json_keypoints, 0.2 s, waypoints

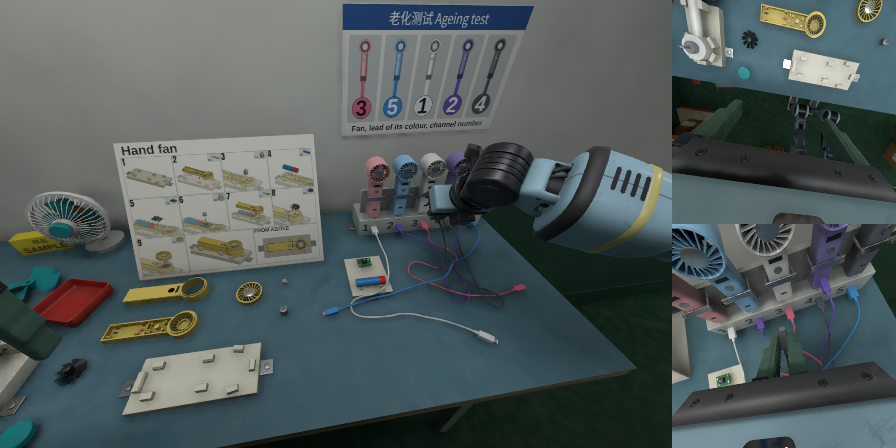R 656 -285 123, 62 -4 -78, -6 -100 0, 11. L 356 301 235, 0 0 -100, 0 -100 0, 110. Base. Camera 222 -8 453, 79 -8 -61, -10 -99 0
{"right": {"points": [581.6, -280.0, 217.0, 657.4, -269.1, 123.3, 655.4, -300.3, 123.3]}, "left": {"points": [356.3, 301.0, 355.0, 356.4, 235.8, 235.1, 356.2, 365.8, 234.9]}, "base": [0.0, 0.0, 0.000]}

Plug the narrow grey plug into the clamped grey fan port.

{"right": {"points": [589.2, -337.2, 220.5, 666.1, -330.1, 128.1, 665.4, -350.1, 128.2]}, "left": {"points": [356.4, 300.4, 355.5, 356.6, 235.3, 235.5, 356.4, 365.3, 235.4]}}
